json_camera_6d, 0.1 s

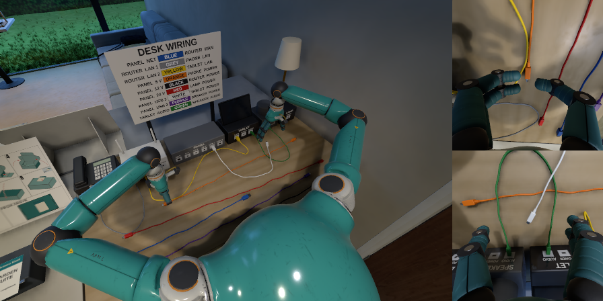R 227 -88 1005, 2 70 72, -88 35 -32, 126, tips 0 -75 146, 12 73 147, -12 73 147. L -239 184 802, 2 69 73, 52 61 -59, 20, tips 0 19 129, 12 -18 130, -12 -18 131. Base. Camera 754, -1 -69 -72
{"right": {"position": [0.227, -0.088, 1.005], "rotation": [0.478, 0.624, -0.619, -0.878, 0.355, -0.321], "gripper": 0.126, "thumb": [0.000, -0.075, 0.146], "index": [0.012, 0.073, 0.147], "middle": [-0.012, 0.073, 0.147]}, "left": {"position": [-0.239, 0.184, 0.802], "rotation": [0.852, -0.392, 0.346, 0.523, 0.612, -0.594], "gripper": 0.020, "thumb": [0.000, 0.019, 0.129], "index": [0.012, -0.018, 0.130], "middle": [-0.012, -0.018, 0.131]}, "base": [0.000, 0.000, 0.000]}

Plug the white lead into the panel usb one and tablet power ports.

{"right": {"position": [0.227, -0.088, 1.005], "rotation": [0.478, 0.624, -0.619, -0.878, 0.354, -0.321], "gripper": 0.126, "thumb": [0.000, -0.073, 0.145], "index": [0.012, 0.071, 0.147], "middle": [-0.012, 0.072, 0.146]}, "left": {"position": [-0.239, 0.184, 0.802], "rotation": [0.852, -0.392, 0.346, 0.523, 0.612, -0.594], "gripper": 0.021, "thumb": [0.000, 0.019, 0.130], "index": [0.012, -0.018, 0.131], "middle": [-0.012, -0.018, 0.131]}, "base": [0.000, 0.000, 0.000]}
